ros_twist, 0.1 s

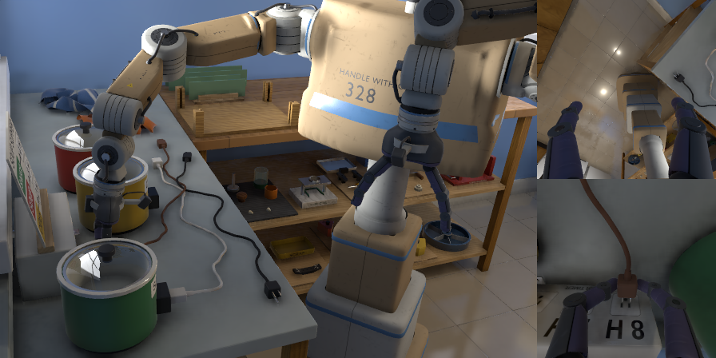R 493 -450 52, 14 -11 -98, 65 76 0, 21, tips 0 -18 145, 0 20 146. L 393 114 288, 0 0 -100, 0 -100 0, 126, tips 0 75 146, 0 -74 147. Base. Camera 1220 263 738, -81 -38 -45, -45 89 6

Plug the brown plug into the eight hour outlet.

right_twist: {linear: {x: 0.026, y: -0.023, z: -0.003}, angular: {x: 0.00, y: 0.00, z: 0.00}}
right_gripper: {position: 0.006}
right_thumb: {thumb_x: 0.000, thumb_y: 0.000, thumb_z: 0.000}
right_index: {index_x: 0.000, index_y: 0.000, index_z: 0.000}
left_twist: {linear: {x: 0.000, y: 0.000, z: 0.000}, angular: {x: 0.00, y: 0.00, z: 0.00}}
left_gripper: {position: 0.126}
left_thumb: {thumb_x: 0.000, thumb_y: 0.000, thumb_z: 0.000}
left_index: {index_x: 0.000, index_y: 0.000, index_z: 0.000}
cmd_vel: {linear: {x: 0.000, y: 0.000}, angular: {z: 0.00}}
